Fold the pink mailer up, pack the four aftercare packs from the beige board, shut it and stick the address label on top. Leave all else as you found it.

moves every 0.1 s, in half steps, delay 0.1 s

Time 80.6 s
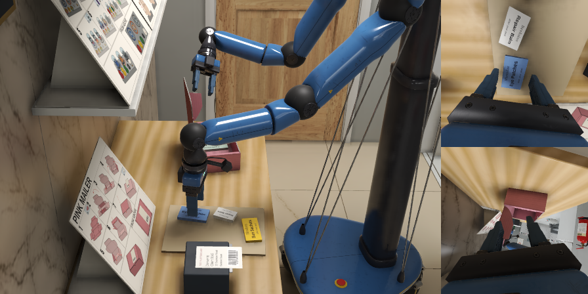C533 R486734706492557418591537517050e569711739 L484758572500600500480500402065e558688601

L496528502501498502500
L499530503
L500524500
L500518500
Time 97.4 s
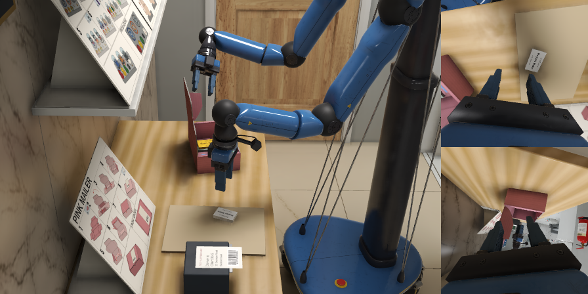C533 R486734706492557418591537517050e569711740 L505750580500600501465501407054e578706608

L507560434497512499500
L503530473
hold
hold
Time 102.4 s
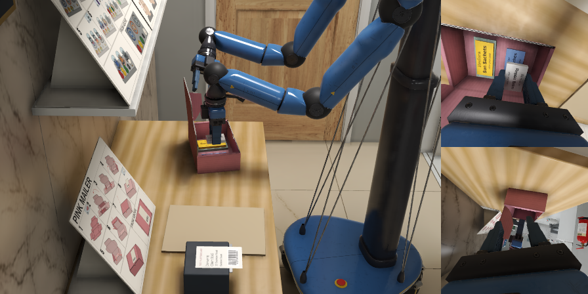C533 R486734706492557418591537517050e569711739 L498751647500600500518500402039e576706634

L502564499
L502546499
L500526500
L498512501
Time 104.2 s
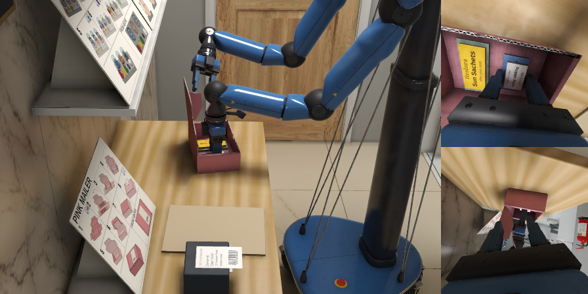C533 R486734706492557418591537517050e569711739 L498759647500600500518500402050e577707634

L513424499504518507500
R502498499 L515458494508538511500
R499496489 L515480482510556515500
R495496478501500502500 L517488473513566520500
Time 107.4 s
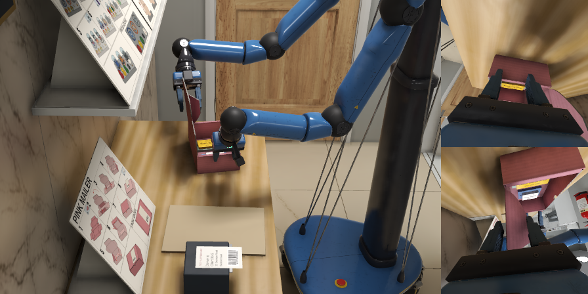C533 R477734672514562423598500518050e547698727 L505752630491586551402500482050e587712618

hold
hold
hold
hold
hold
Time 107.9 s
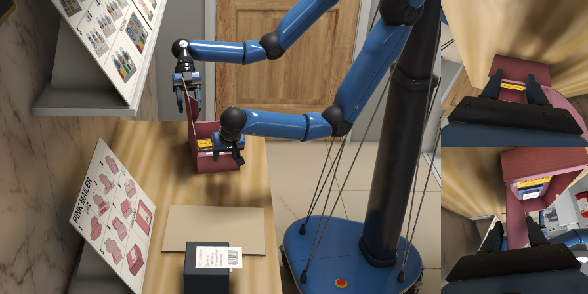C533 R477734671514562423598500518050e547698726 L505752630491586551402500482050e587712618

R494502497
hold
hold
R495504498
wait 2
R496502497500500500460
R495502496500500500460
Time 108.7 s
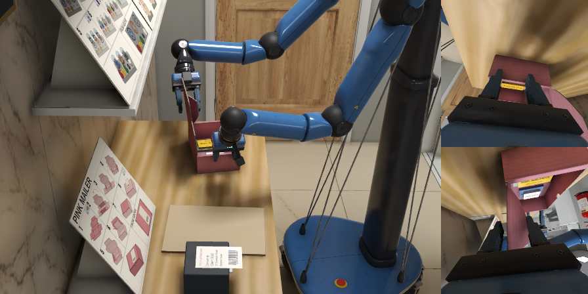C533 R476734671514562423598500518050e547697726 L505752630491586550402500482050e587712618

R496502493499500498460
R495502491
L500520500
R496502497502500499490 L500518500
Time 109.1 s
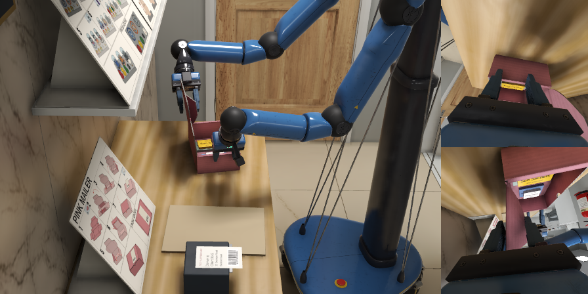C533 R476734670515561422598500518029e546697725 L505752630491586550402500482050e587712618

R497504499500500500490 L500506500
R496502500500500500495 L500492500498500501500
R497502499500500500479 L498464496504502507500
L496440489513502516500
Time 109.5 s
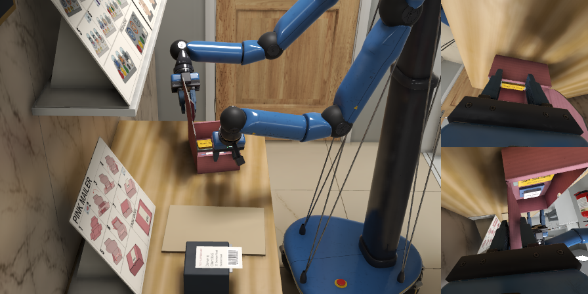C533 R475734670515561422598500519025e546697725 L505752630491586550402500482050e588712618

L494444464528504526500
L490456440537506534500
L483462427535506535500
L472462429525504534500
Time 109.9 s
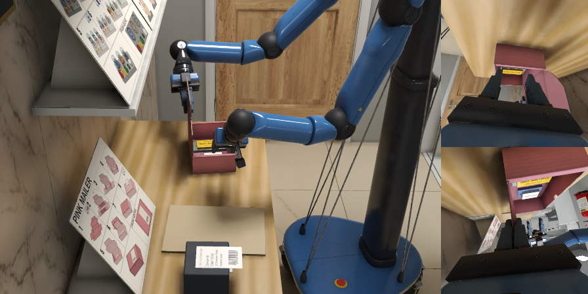C533 R475734670515561422598500519008e546697725 L503740622478572565402485483050e589712613

L449462441512502530500
L429464454503500526500
L421476468498500517500
L417492482496500509500
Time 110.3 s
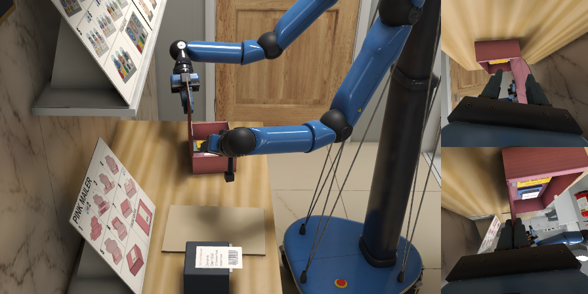C533 R475734670515561422598500519008e546696725 L493732609465557574408465483050e583708604

L410498494498498505500
L412500502498498505500
L446500505
L481500503
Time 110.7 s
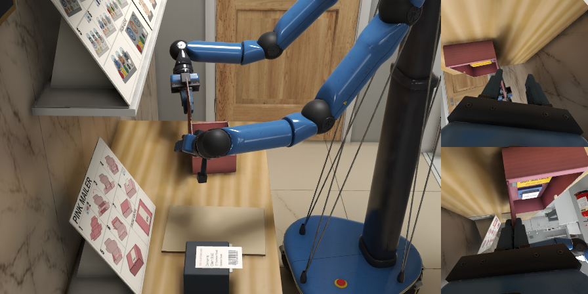C533 R475734670515561422598500519008e546696725 L472731607461556573410459484050e567695599

hold
hold
hold
hold
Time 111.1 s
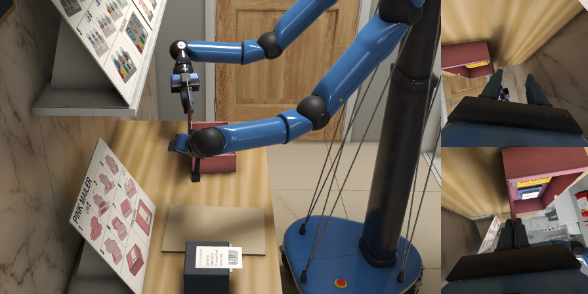C533 R475734670515561422598500519008e546697725 L471731607461556573410459483050e566695599

R503498501
R505496502
L501500502
hold
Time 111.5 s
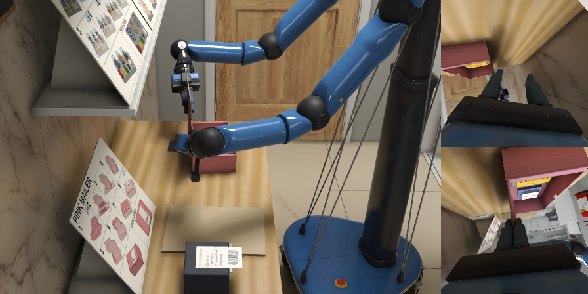C533 R476734670515561422598500519008e547697725 L471731607461556573410459483050e567695599

L500500500
hold
L497500504500502500500
L479498520500508500500
L464498538500514500500
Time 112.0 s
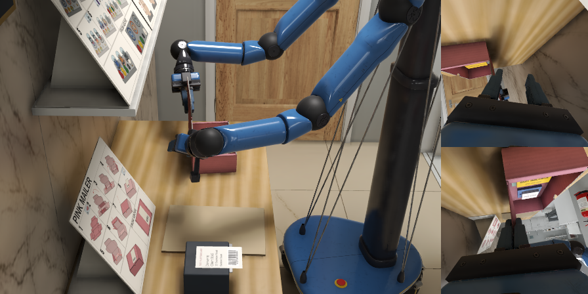C533 R476734670515561422598500519008e547697725 L471731607461556573410459484050e566695599

L475498546500512500500
L497498545
L518500529501500497500
R503498501501500502500 L533500514502500495500
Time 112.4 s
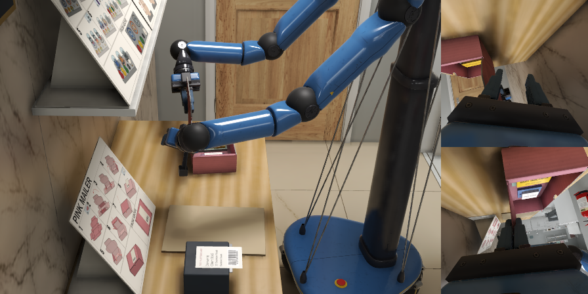C533 R476734670515561422598499519008e547697725 L467731617467556576409460491050e561691602

L548502504500500488500
L557504503501500481500
L552506512503500476500
L543506524503500473500
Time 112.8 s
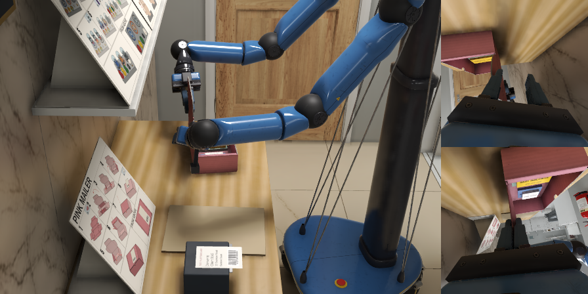C533 R476734670515561423598500520008e547697725 L476732618472559576406468490050e566697604

L532506542504502470500
L522508552503502469500
L507506555504500470500
L497504557504500477500
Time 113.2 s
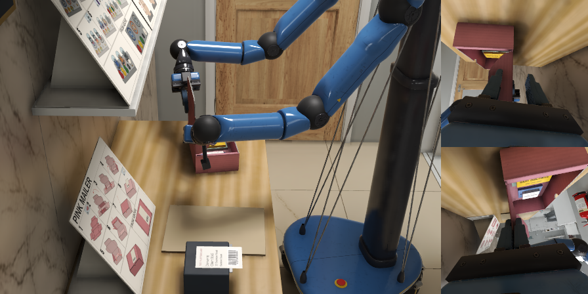C533 R476734671516562423598500520009e546697725 L483733626485562577401489489050e567698607

L489502551502500487500
L484500541
L489498522
hold
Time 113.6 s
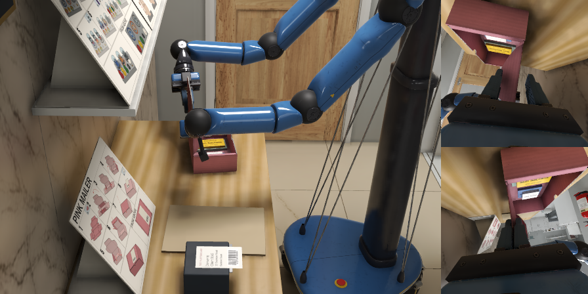C533 R476734671515562423598500519008e547697725 L481734636492562578401500489050e563696610

hold
L500500500
R502498499500500500540 L498500501500500500460
R502498499500500500540 L499500503500498500460
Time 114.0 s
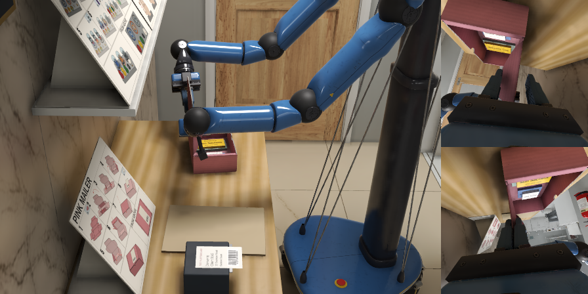C533 R476734670515562423598500519008e547697725 L480734637492562578401500489050e563695611

R501498497500500500540 L500500504500498500460
R500498500500500500540 L499500507500496500460
R500494500500500500540 L499500507500496500490
R500488500500500500540 L500500504500498500493
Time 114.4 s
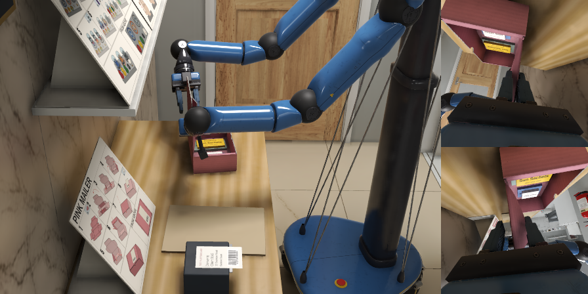C533 R476733670515562423598500519048e547697725 L480734638490562578401500487011e564696611

R500476500500500500540 L501500502500500500495
R503454501498500501540
R504434500
R507430501499502503500 L501498502500500500491
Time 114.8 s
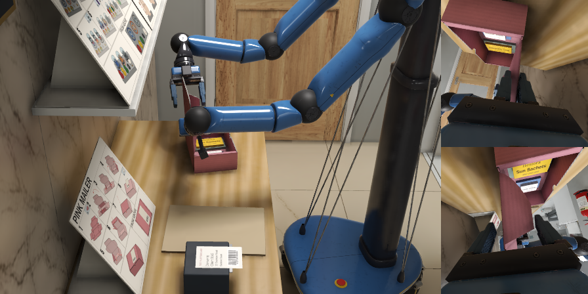C533 R476726670514561422598501519090e547697725 L480734639490562578401501487018e564696612

R512430500499504507500 L501498502500500500491
R524436503498506517500 L500500500501500502495
R538444502496508523500
R550464504496504514500
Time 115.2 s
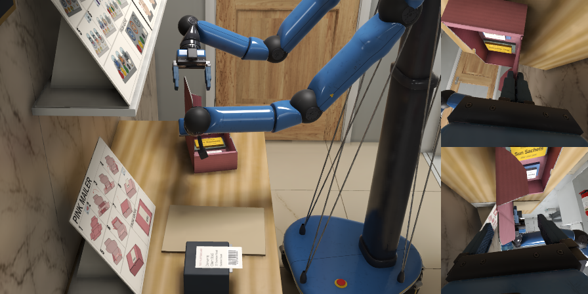C533 R480711671505562422598510514094e550700726 L480734639490561578401500487009e564696612

R553486505497500504500
R551504506
R549518505 L497500499499498498500
R543534504
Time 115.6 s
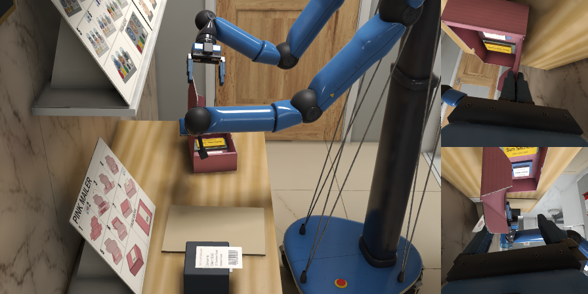C533 R491708672501561421598515513094e560707727 L481734639491562578401499489009e564696612

R539548504 L497498499
R527550503
R514548501
R504536500
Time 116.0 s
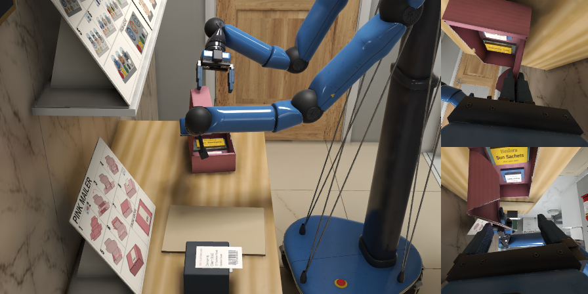C533 R497716673501560420598516513094e569712728 L481734639491562578401499489009e564697612

R500526500
hold
hold
hold
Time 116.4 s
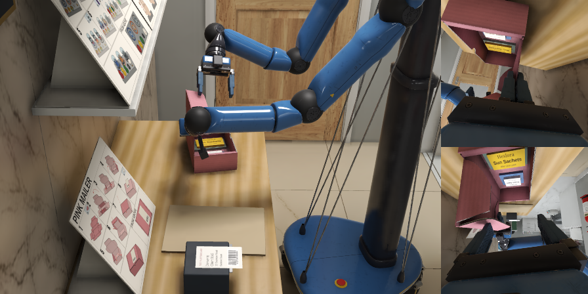C533 R498719673502560420598515513094e571712728 L480734639490561578401501487008e564696612

R497482506502498499500 L498498501500498500540
R494460510502494499500 L498498501500498500540
R487450505508496502500 L499498498500500500540
R480452497516500505500 L499498494500500500540
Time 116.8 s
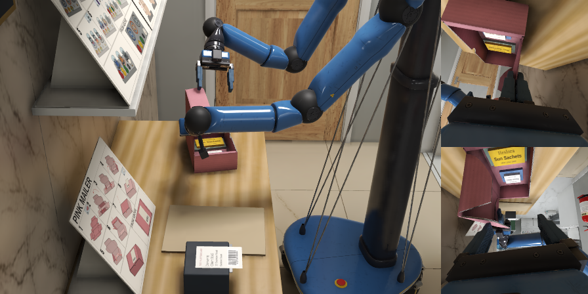C533 R496712674503563422597515516094e566710728 L480734639490561578401501487014e564696612

R475456488520504507500 L503494485500500500540
R473466480521504509500 L507490471500500500540
R469488473522504511500 L518488445501500502528
R465510469522504511500 L531488424498500501500
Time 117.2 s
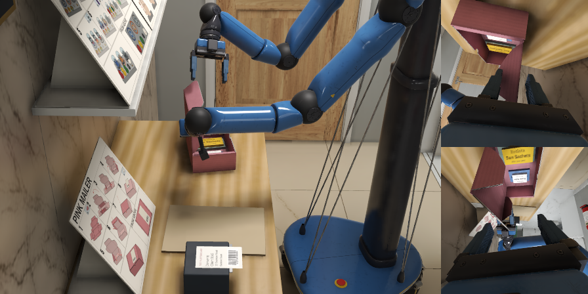C533 R490706670496574433597519516094e558705723 L482732632490561578401500487065e564696608

R463526466521504509500 L556504440487498498500
R468536467521504509500 L575520470477498496500
R480540479516504509500 L578538496469498494500
R492542493511504508500 L565552515465496494500
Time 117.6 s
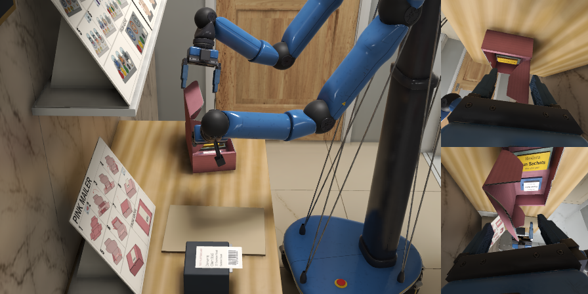C533 R484712664491582444596522517094e556703718 L494735623490570570401500486071e573702608

R501548502 L542566534463496495500
R506550503 L522570545468498495500
R504532503500500500500 L509546529479500495500
R500512500
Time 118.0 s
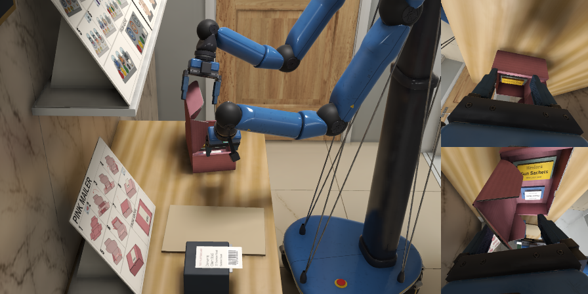C533 R484722664488584447596524516094e561706717 L502749630492586550401500483071e584710618

hold
L502500499
hold
hold
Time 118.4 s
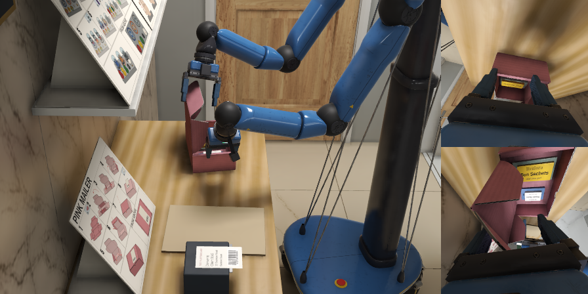C533 R484723663488584447596524516094e561706717 L502749630492587549401500483071e584711618

L501498502
R501498502 L501498502
hold
hold
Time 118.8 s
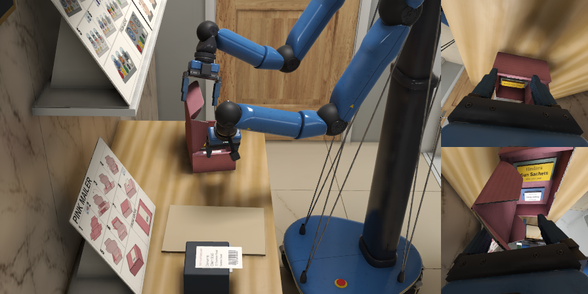C533 R484722664488584447596524516094e561706718 L502749630492587549401500483071e584711618

R504502503 L496510502
R509502504 L495520503
R509502504500502500500 L495522503
R514504504 L498520501
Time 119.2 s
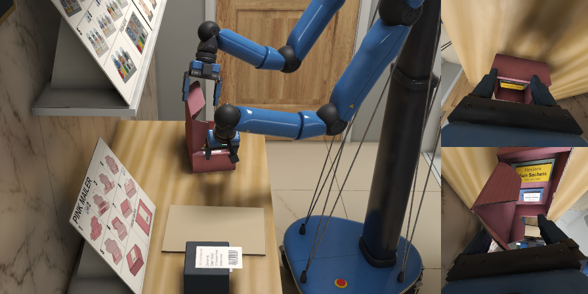C533 R485723664487584447596524516094e562707718 L501752631492586550401500484070e584710618

R531510506501500497500 L500518500
R547514506502500492500 L502524499498500501500
R554522507503500485500
R554530507504500482500
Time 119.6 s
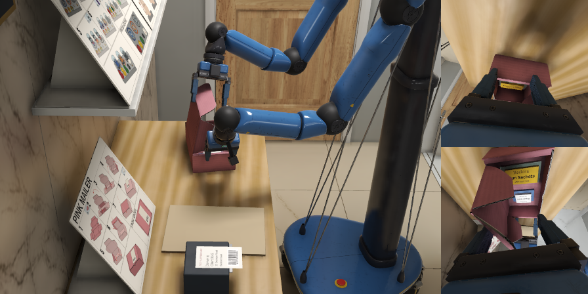C533 R495725666491585448597519515094e568710719 L501752631492586551401500484070e583710617

R552536508503500480500
R547540506503500480500
R534538504504498477500 L500524500
R522532502504498477500
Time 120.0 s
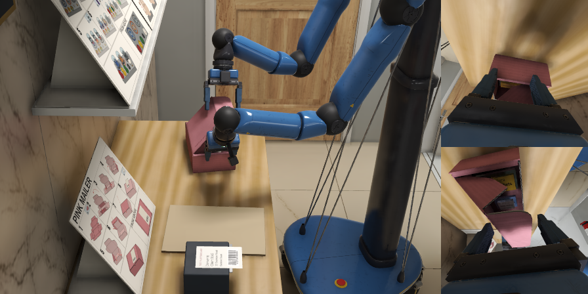C533 R506733668504586450599505516094e573712721 L501752631492586551401500484070e583710617

R504526500504500482500
R487522498502500487500
R473520497502500492500
R465520494
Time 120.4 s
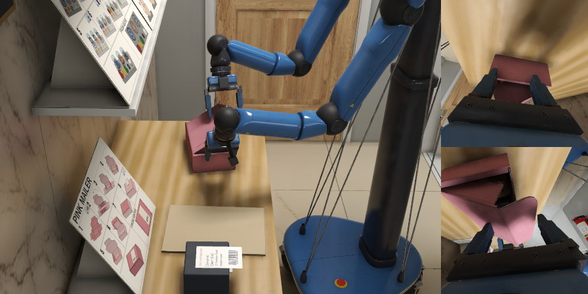C533 R505737668512586451599496516094e571711720 L501752631492586551401500484070e583710617

R462522493500500500500
R462526493
R472516495500502500500
hold
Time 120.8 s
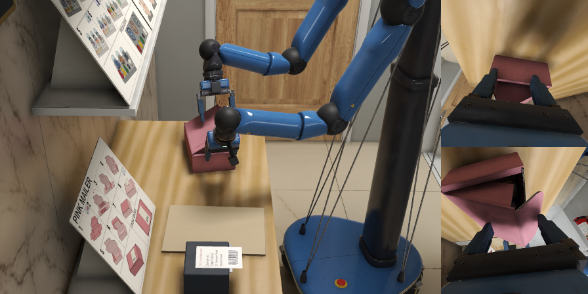C533 R499740667512587451599496516094e565709719 L501752631491586551401499484070e584710617

hold
hold
hold
R482504496499498503479
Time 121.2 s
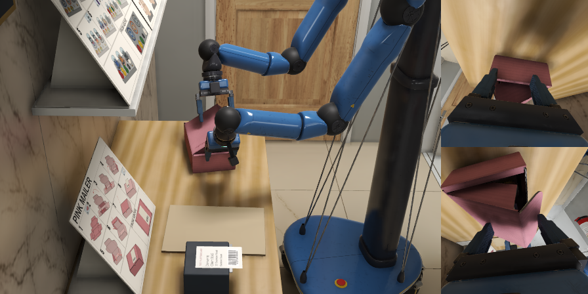C533 R499740667511587451599496516094e565709719 L501752631491586551401499484070e584710617

R469504494500496504500
R475504496
hold
R496506500499500503500
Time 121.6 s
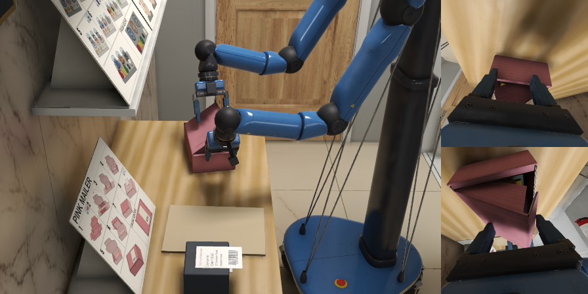C533 R495740666510587451598498517075e563707718 L501752630491586551401499484070e584710617

R500510500498500505500
R501516502498500508500
R503518501499500510500
R503522501500500512500
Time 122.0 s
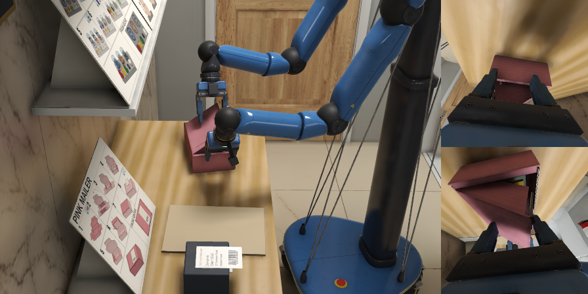C533 R496742666504586450598505517074e567710720 L501752631491586551401499484070e584710617

R503522501499500510500
R503522501500500504500
R505520502
R508516502502500492500
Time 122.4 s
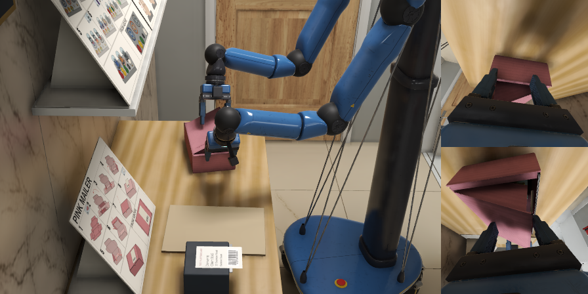C533 R497745666499586449598512518075e571712721 L501752631491586551401499484070e584710617

R510512501502500487500
R507510501503500489500
hold
hold
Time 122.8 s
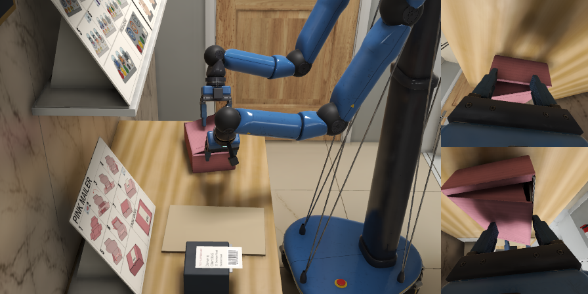C533 R499746667503587450598507518074e571711721 L501752631491586551401499484070e584710617

R515510503501500493506
R528514505500502488500
R528518505501502490500
R520518503502500492500
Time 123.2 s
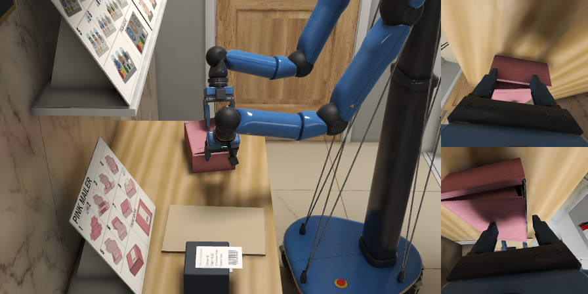C533 R503747668506587450599503517074e573713721 L501752631491586551401499484070e584710617

R512520500
R504520500 L503520501
R502518499 L503506501
R500514500 L504490500496498497500
